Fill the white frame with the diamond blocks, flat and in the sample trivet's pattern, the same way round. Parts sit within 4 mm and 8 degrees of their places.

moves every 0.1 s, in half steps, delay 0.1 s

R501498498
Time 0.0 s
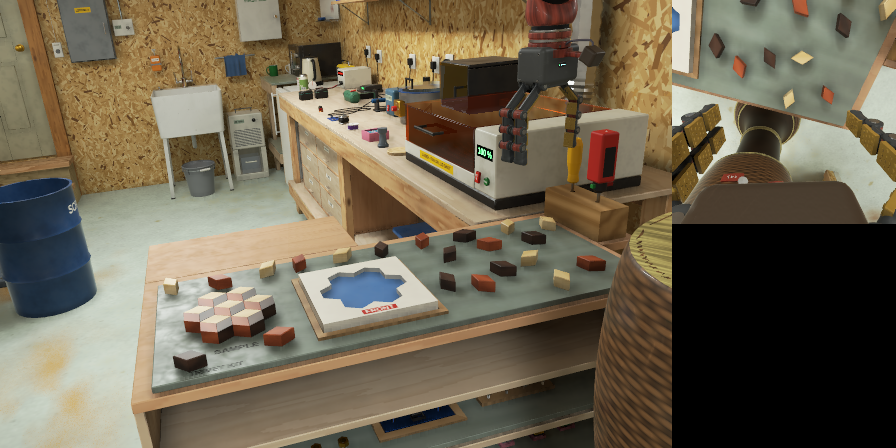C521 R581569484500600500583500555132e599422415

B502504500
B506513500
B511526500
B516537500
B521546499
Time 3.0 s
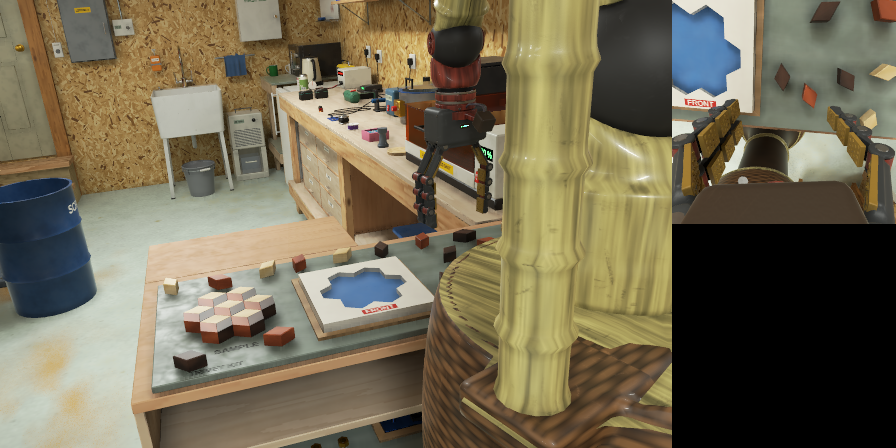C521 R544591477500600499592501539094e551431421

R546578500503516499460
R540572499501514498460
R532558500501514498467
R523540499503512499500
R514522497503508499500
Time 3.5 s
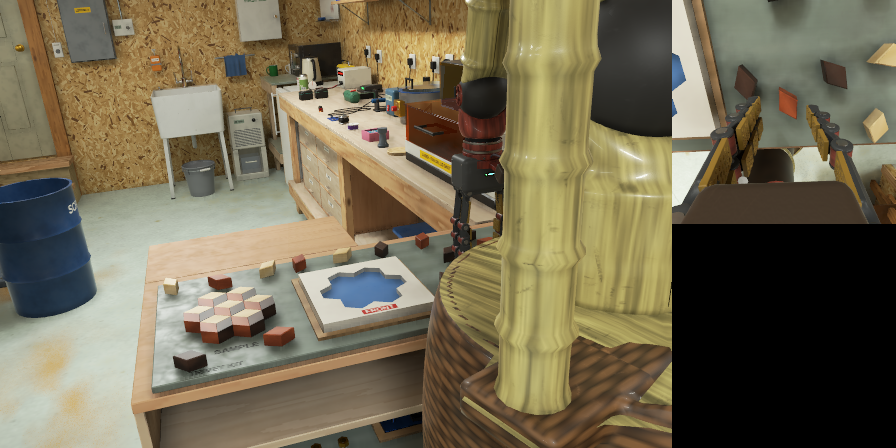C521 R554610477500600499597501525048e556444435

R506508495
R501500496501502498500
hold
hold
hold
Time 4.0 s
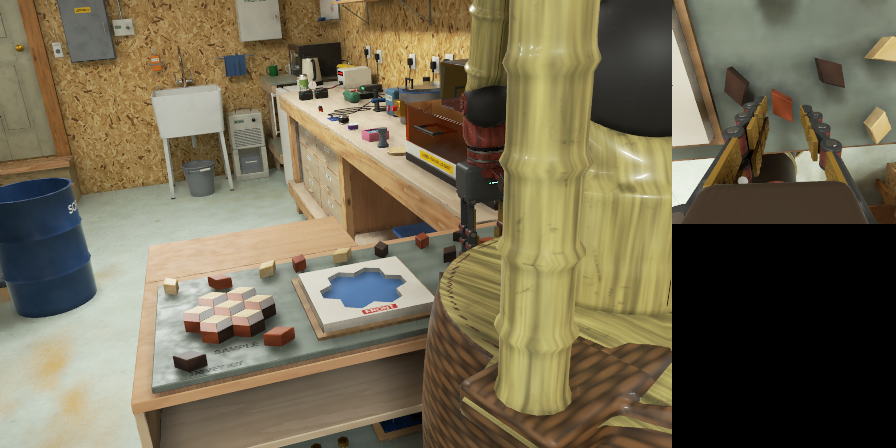C521 R556613477500600500598500522038e557446437

hold
R499494497
hold
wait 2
R498506496
R496516495
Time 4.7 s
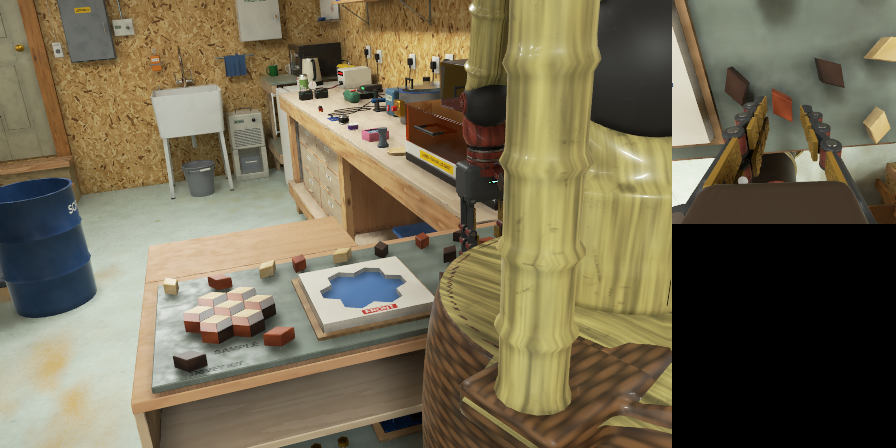C521 R556612477500600500598500522038e557446437

R499522494
R499520497500500500479
R499512497
R499504497502500501500
R499498497
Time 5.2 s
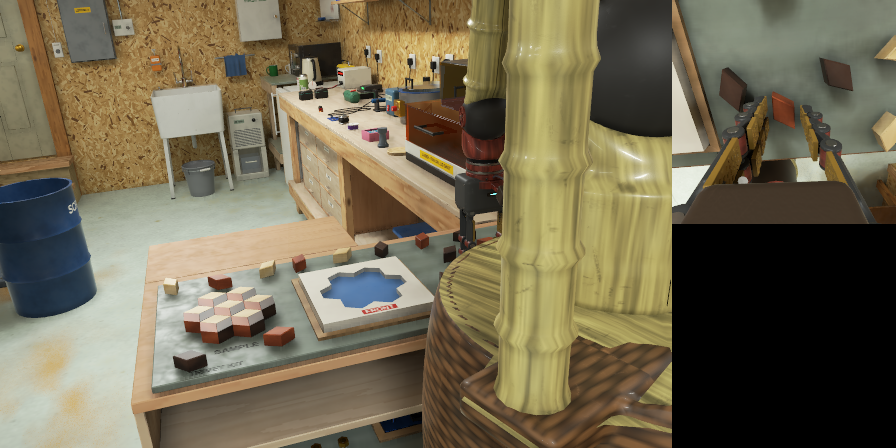C521 R555618477500600499598500522038e557450440

hold
hold
hold
hold
hold
R499480497500500500490
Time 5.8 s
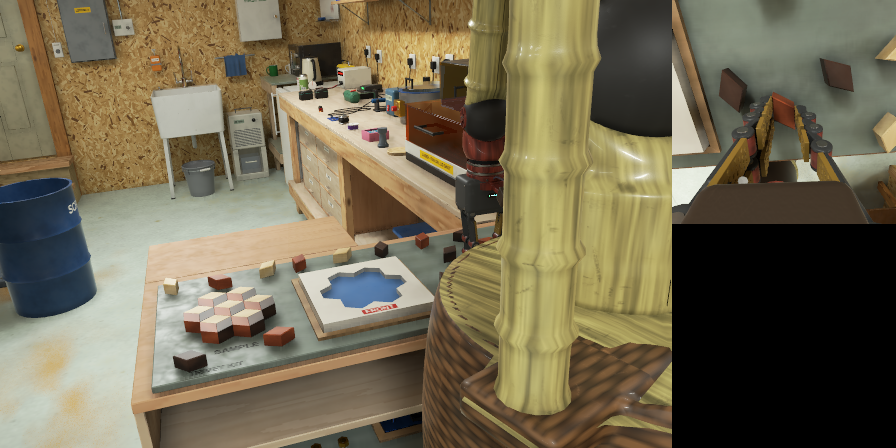C521 R555618477500600500598500522024e557450440

R498462496
R490452498500498500500
R475452497
R454460500
R432474499500498500500
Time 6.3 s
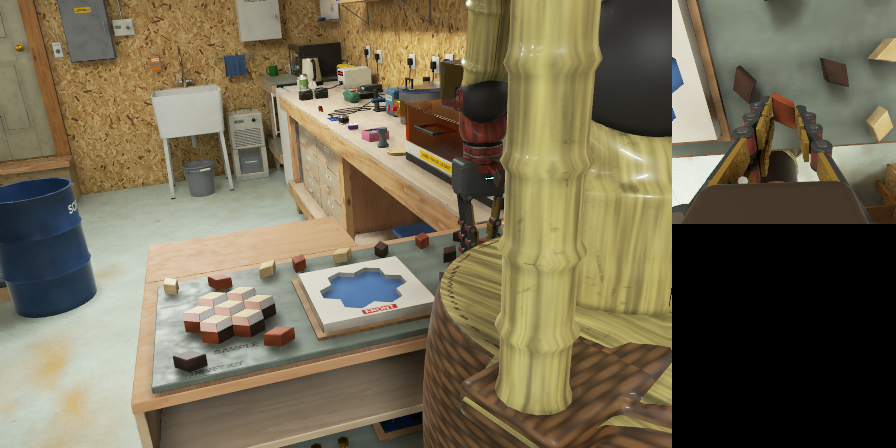C521 R553609477500600500597500523024e555444435

R413486498
R400490501499496502500
R393496499
R396502499501498503500
R411506499501498503500
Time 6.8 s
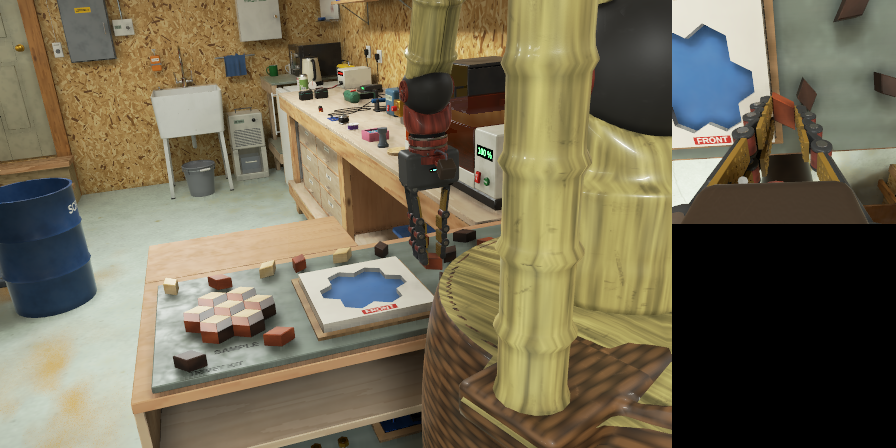C521 R529606477501600500597499525024e541442432

R428506499501498503500
R451504497501498503500
R471502499501498503500
R488498499
R498498499
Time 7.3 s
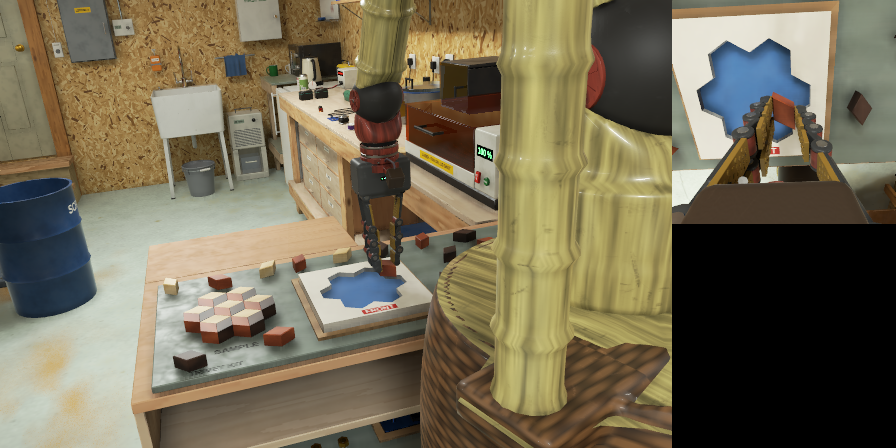C521 R511608477500600500596500527024e531445432

hold
hold
hold
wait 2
R504498498
hold
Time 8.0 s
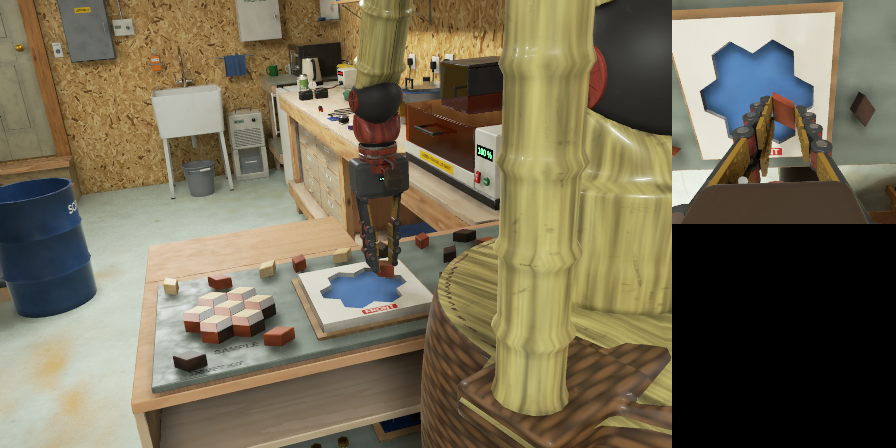C521 R511608477500600500596500527024e531445432

hold
hold
R501502498
R501508498
R501516498
R501520498
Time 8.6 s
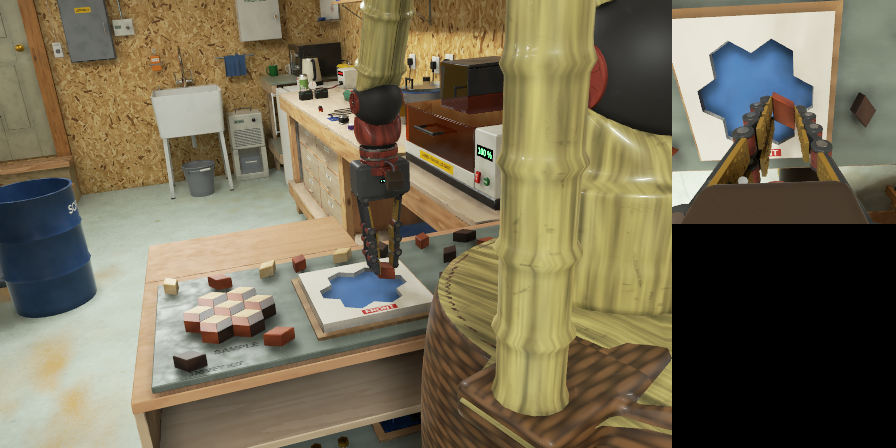C521 R511609477500600500596500527024e530446433

R501520498
R503516499
R503510499
R501506498500500500510
R501500498500500500505
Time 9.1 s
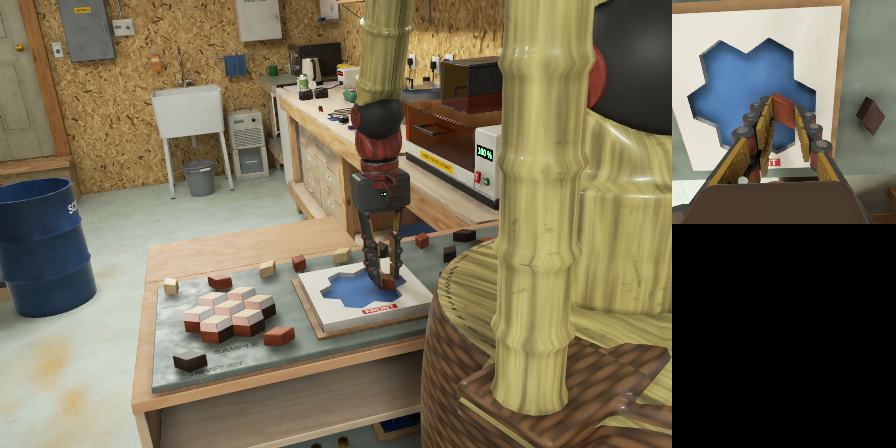C521 R511615477500600500596500527024e529450436

hold
R501498498
hold
hold
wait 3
R501482498
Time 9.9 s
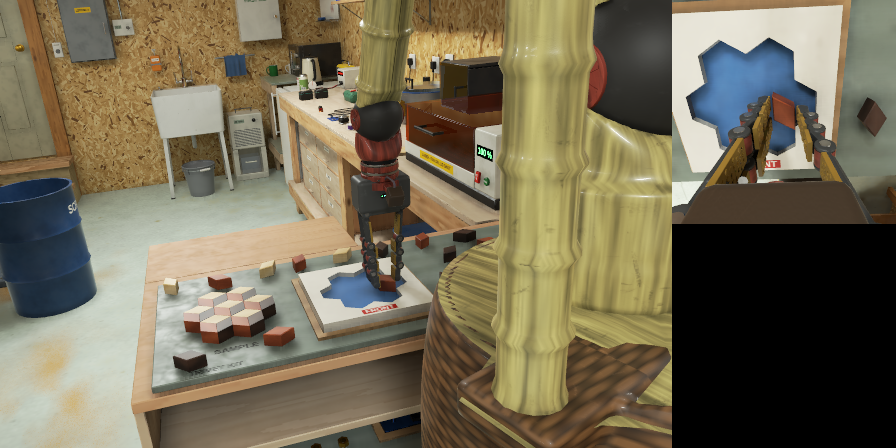C521 R511615477500600500596500527029e529450436

R503466499
R503466509500496500500
R502476521500492500508
R502482546500488500500
R505488567500486500500
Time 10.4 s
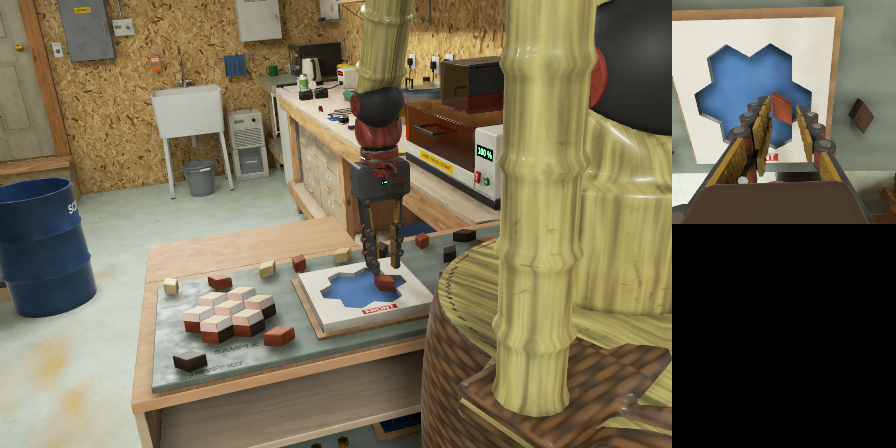C521 R512610479500600500596500529029e531447434

R506492587500484500500
R506496599500484500500
R507500605501484498500
R506506599501484498500
R506510587502486501500
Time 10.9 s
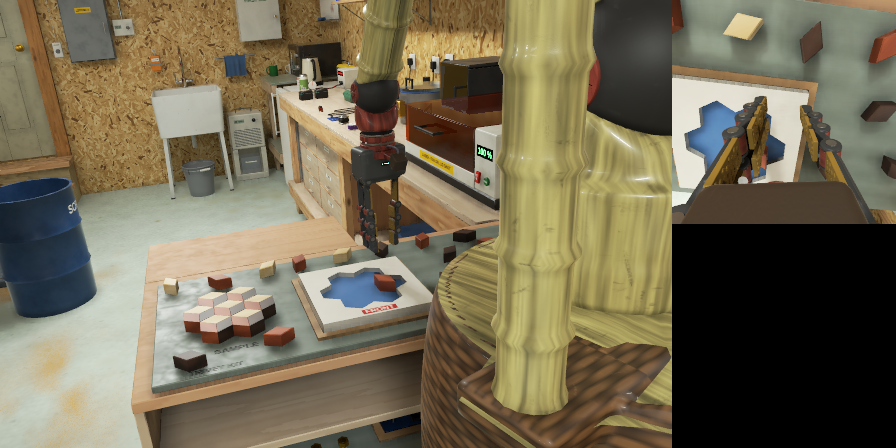C521 R512609504500600499590500543037e532454445

R504514571502486501500
R504512547503488499500
R502506526503492499500
R500500510
R500496500503498499500
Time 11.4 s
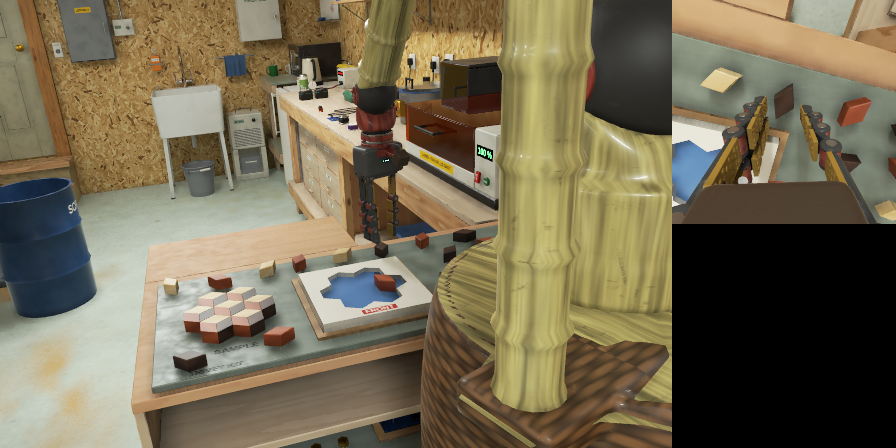C521 R513613522500600498584501554037e533465454

hold
hold
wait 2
R499496497
R498496496
hold
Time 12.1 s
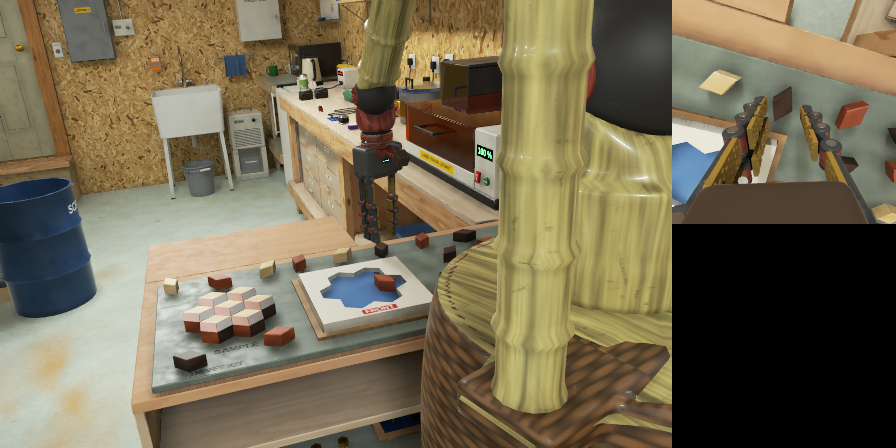C521 R513613522500600499584500555037e533465454

R499496497
hold
hold
R498508499
R498518499
R499524497
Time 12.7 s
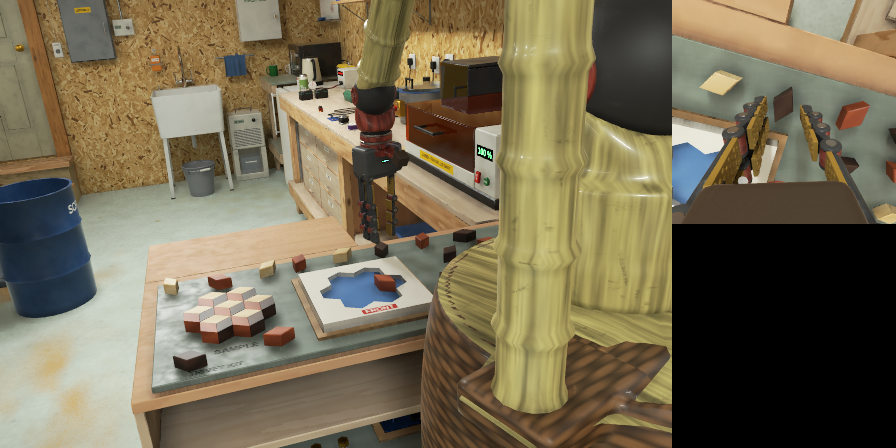C521 R513613522500600500584500555037e533465454

R498520499502500501479
R499512497
R501504496
hold
hold
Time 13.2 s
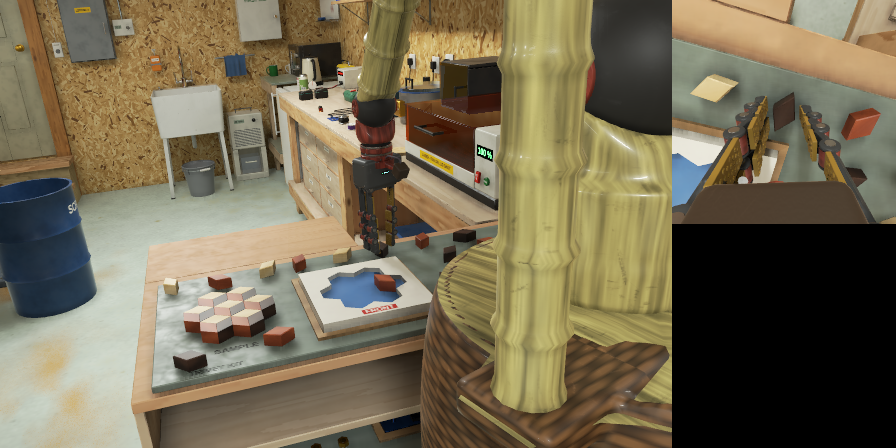C521 R513619522500600500584500554034e532469456

hold
hold
hold
hold
R499480497
R499460497
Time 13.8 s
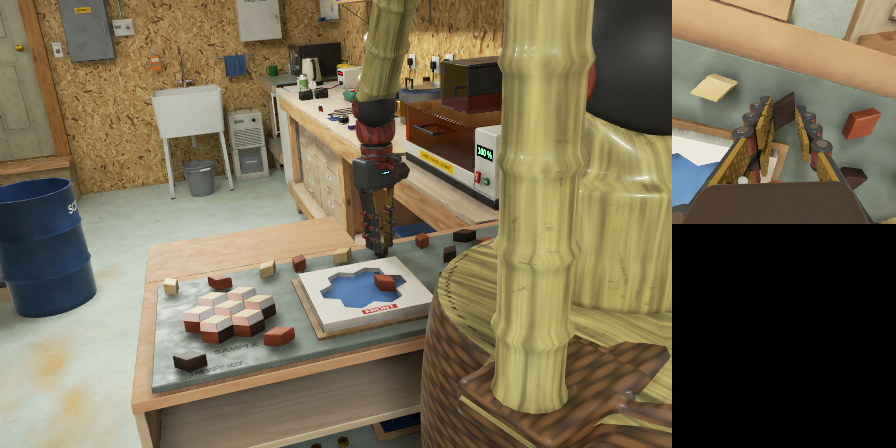C521 R513619522500600500584500555024e532469456

R495448489500504500500
R491450474500508500500
R484460457500512500500
R474470443498514499500
R464482426498516499500
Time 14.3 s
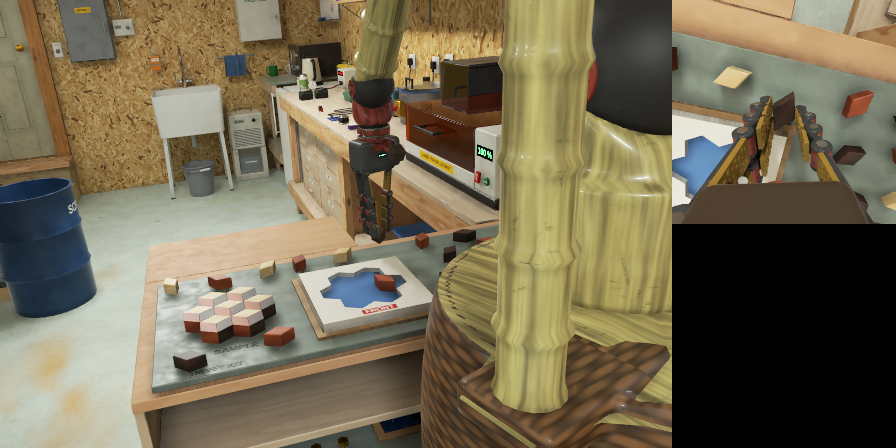C521 R511608517500600501587500550024e532459449

R459490415500516500500
R459498408499516502500
R461502412497516501500
R468506424497514501500
R473506437499514502500
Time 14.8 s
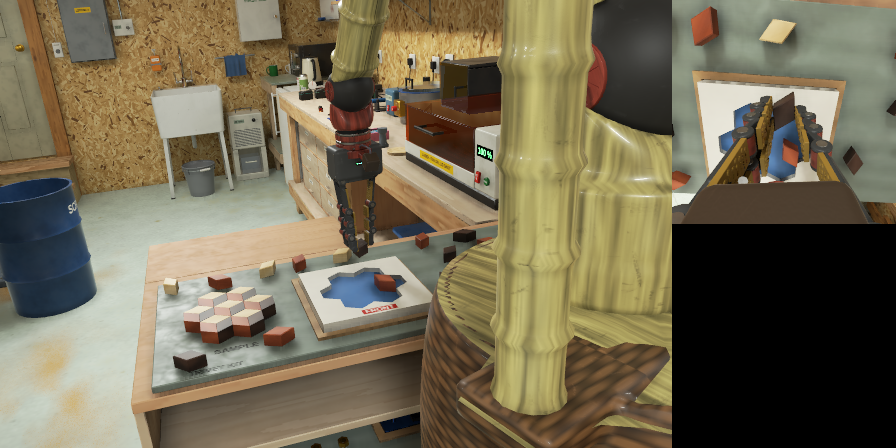C521 R500606495500600500593500536024e526451438

R482504456499512502500
R491502474499508502500
R498500489499506502500
hold
R503496499500500500500
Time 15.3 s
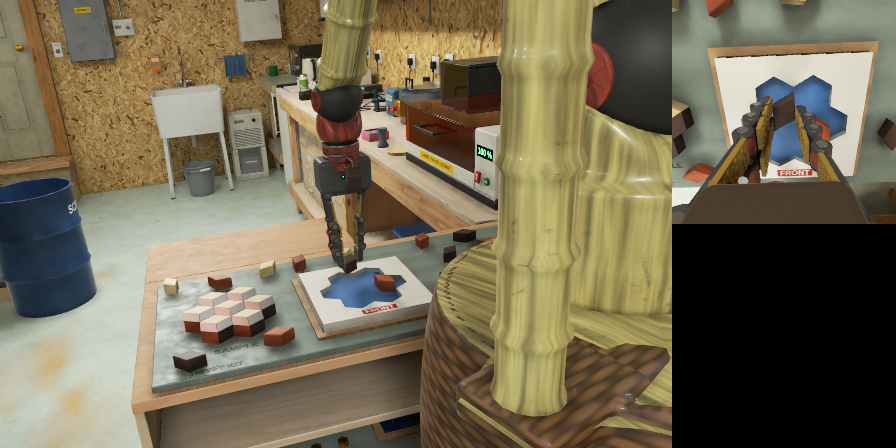C521 R496608485500600500596500527024e523450434

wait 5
R503496499
hold
hold
R503498499
hold
R501500498
R501506498
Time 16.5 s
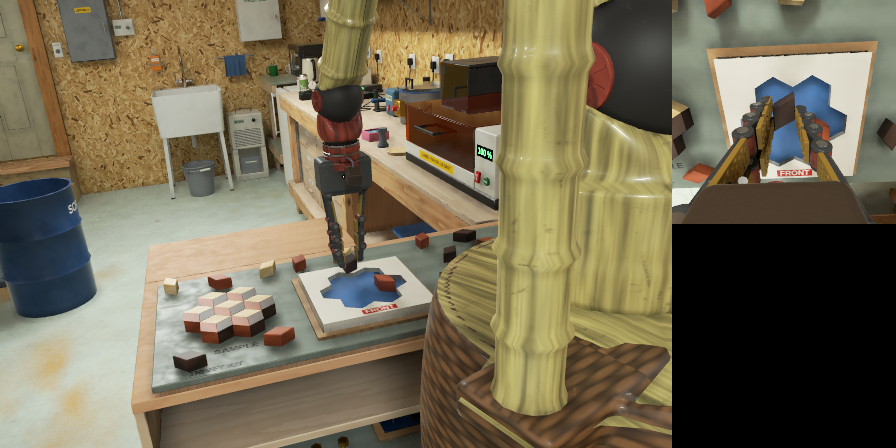C521 R496608485500600500596500527024e523450435

R502514497
R502520497
R501522498
R502520501
R503514499
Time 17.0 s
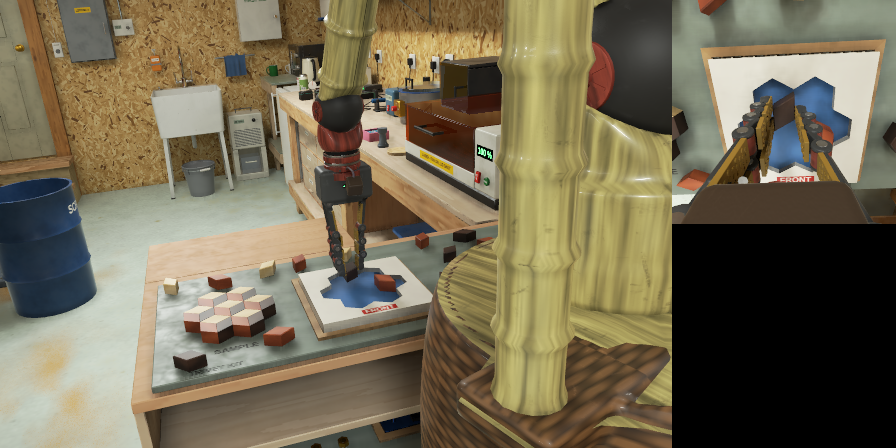C521 R496613485500600500596500527024e521453437

R504508498
R503502499500500500510
R501498498500500500505
hold
hold
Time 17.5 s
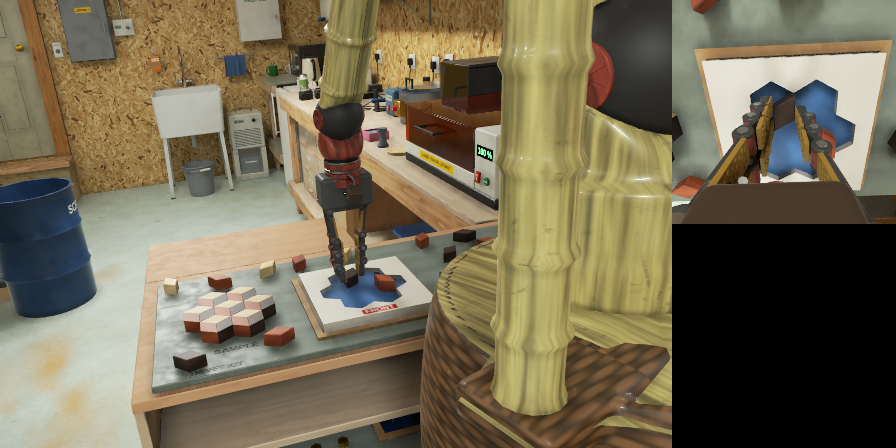C521 R496615485500600500596500527024e521455438

hold
hold
hold
hold
R503482499
R500466500
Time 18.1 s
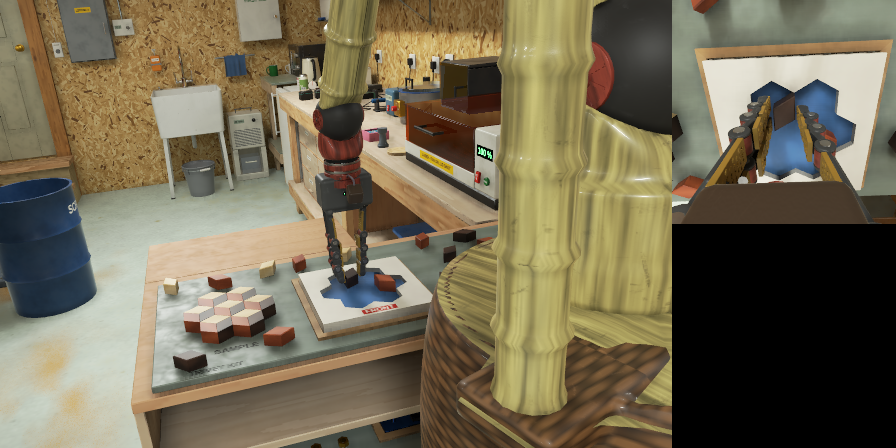C521 R496615485500600500596500527030e521455438

R490466500
R478476500500502500508
R458482505
R437486507500504500500
R418492509
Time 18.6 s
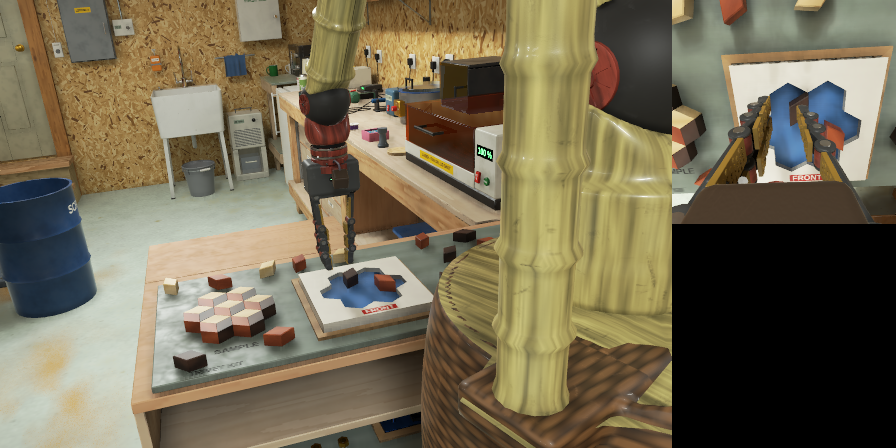C521 R491609486500600500597500526030e519451435

R405494510500504500500
R400496511500504500500
R400494511
R401496509501504503500
R401496509501504503500
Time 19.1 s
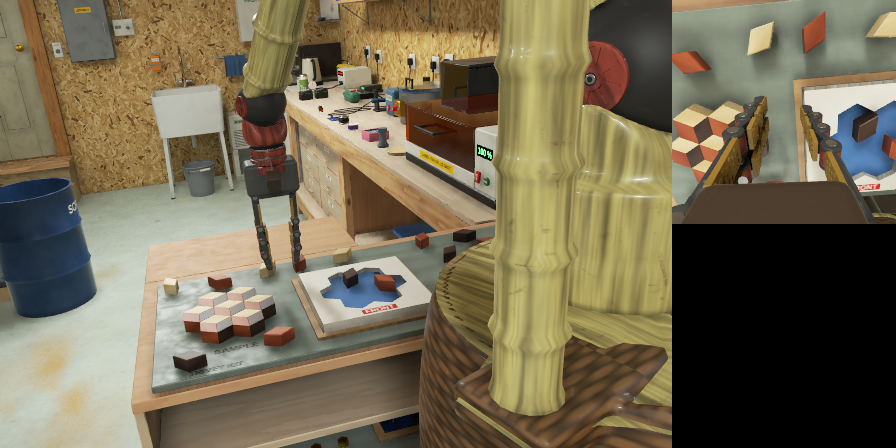C521 R462608489501600500598499522038e506458434

R403496510499504502500
R402496512501504503500
R402496512501504503500
R403496510501504503500
R403500510502504501500
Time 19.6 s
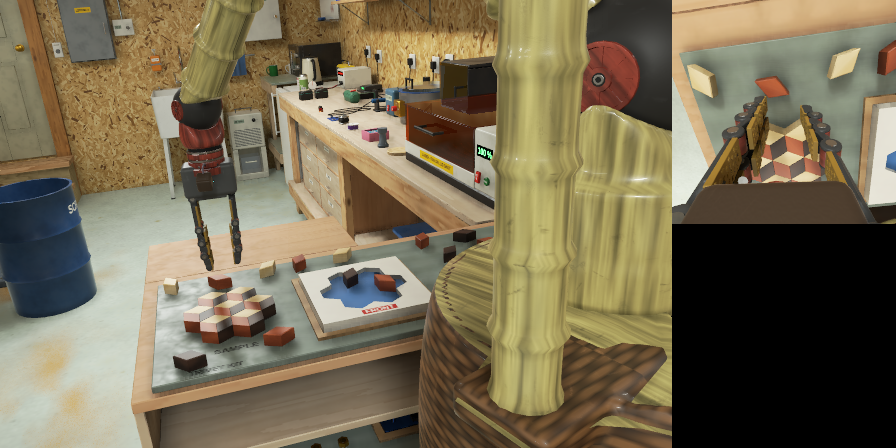C521 R434608492501600499598499518038e492469434

R404506511502504501500
R415512509
R434514508501502503500
R456510504501504503500
R477504501
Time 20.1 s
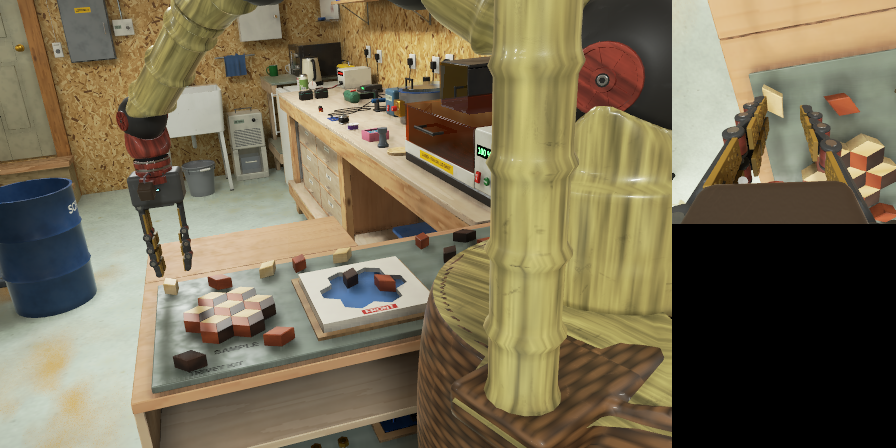C521 R410612494502600499599499515038e480486435

R493500500
hold
hold
hold
R503508499
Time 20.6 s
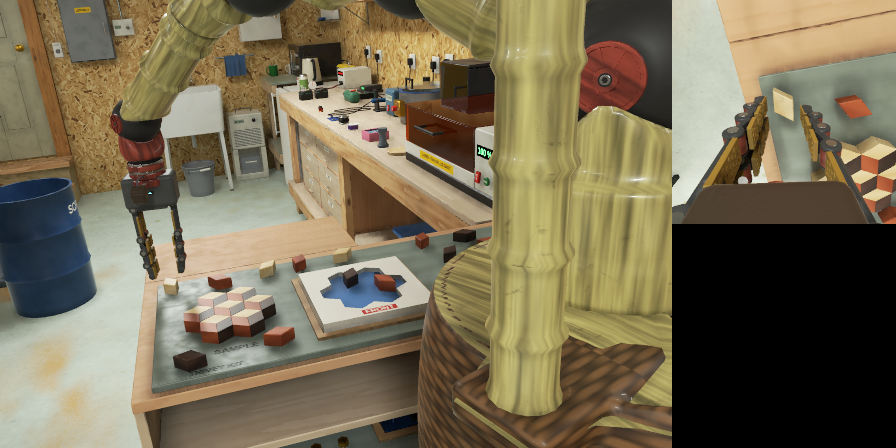C521 R408613495501600500599499514038e478490435

R503520499502498501500
R503524499
R503520499499500502479
R504510498
R504502498
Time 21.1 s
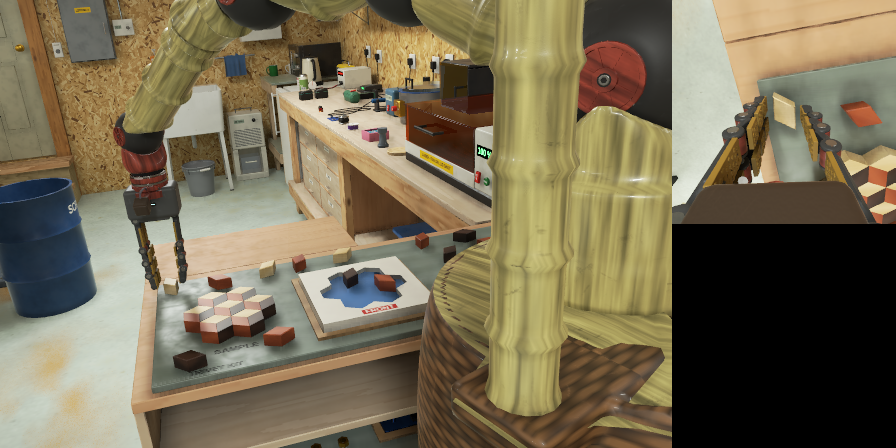C521 R408619495500600499599500515038e477493436

R504498498
hold
hold
hold
hold
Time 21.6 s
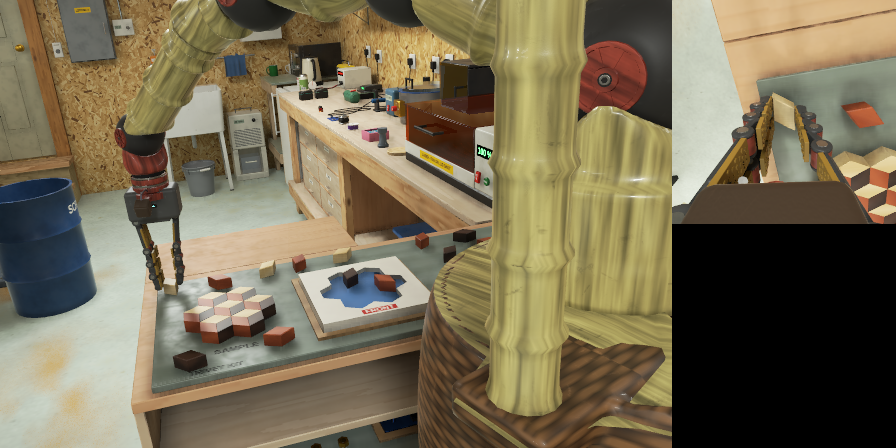C521 R408619495500600499599500515024e477494436

hold
R503480499
R506462499502498501500
R515448496502490501500
R530446492500480500500
R550456488498472499500
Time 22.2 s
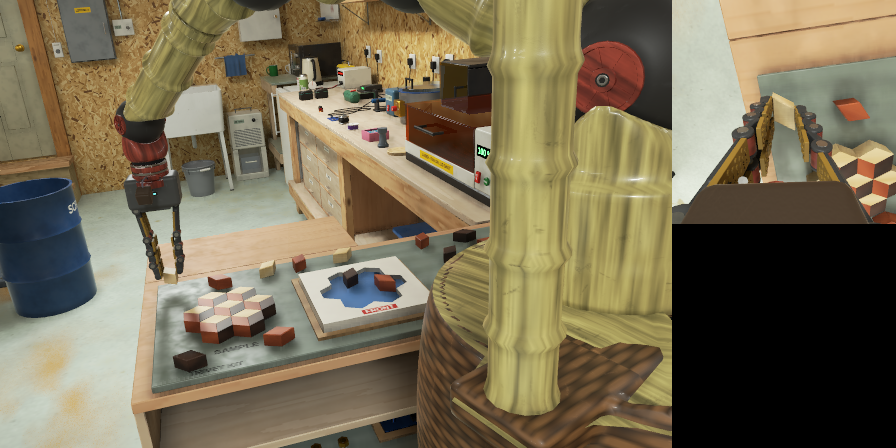C521 R410612494499600500598501520024e479488435

R569468485498466499500
R590484480499462497500
R604490477501462498500
R610496474498464499500
R609496473498462499500
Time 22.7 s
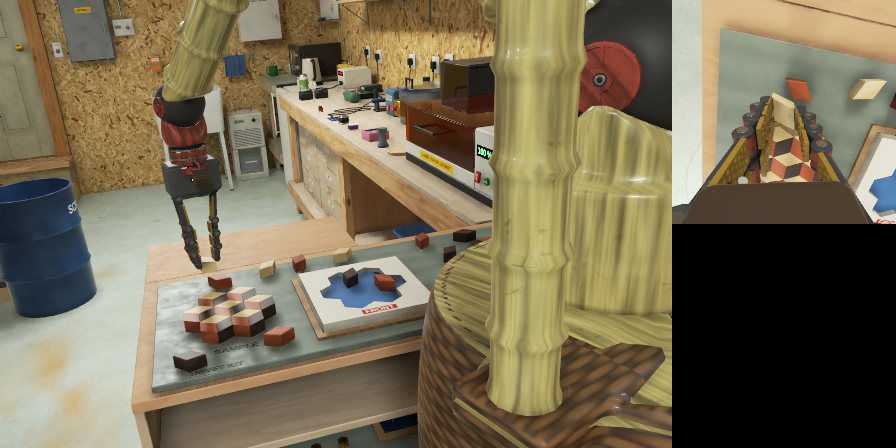C521 R432606489499600501586500551024e489470432

R608496475499462497500
R608498475499462497500
R609498476499464497500
R609498476498464499500
R608500475498462499500
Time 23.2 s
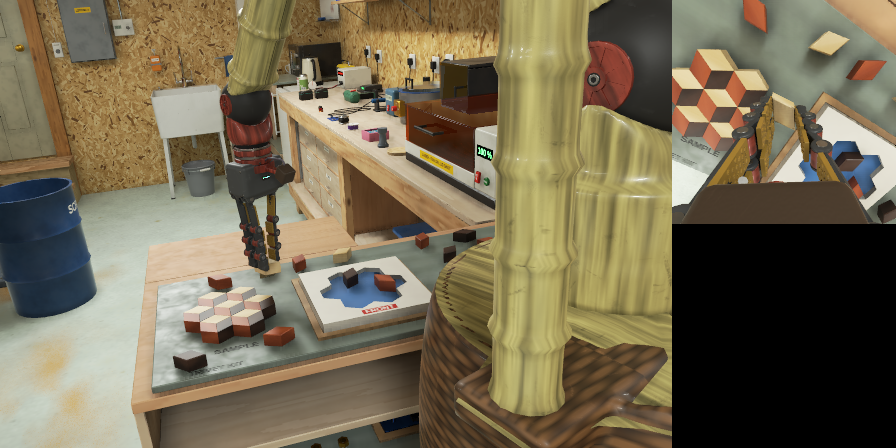C521 R461606483500600500563500578024e504456431

R606502474501462498500
R594506477501462498500
R576506482499464497500
R551506489499470497500
R532502493500480500500
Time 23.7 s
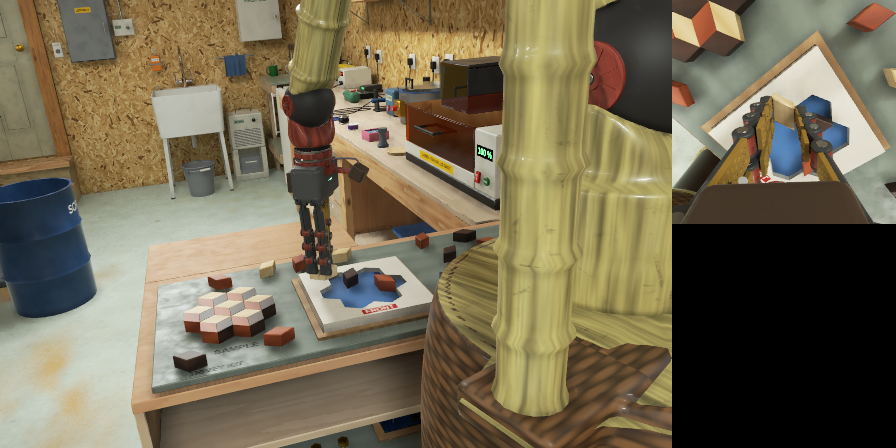C521 R486608477500600500532500595024e516450430

R515500496500490500500
hold
hold
R503500499
R504506498500500500500
